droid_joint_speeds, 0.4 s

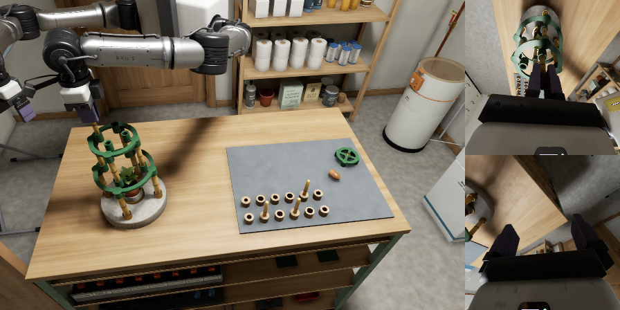R joints 100 35 -90 77 96 -97 42, 620 -234 281, 0 0 -100, 0 -100 0, 94. L joints 111 15 -94 62 108 -101 -11, 621 87 381, 0 0 -100, -86 -52 0, 11. Torso joints 357. Base. Camera 1030 642 882, -63 -26 -73, -40 92 2

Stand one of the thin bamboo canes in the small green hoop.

[0.00, 0.00, 0.00, 0.00, 0.00, 0.00, 0.00, 0.00, 0.00, 0.00, 0.00, 0.00, 0.00, 0.00, 0.00, 0.75, 0.000, 0.000, 0.000, 0.000]
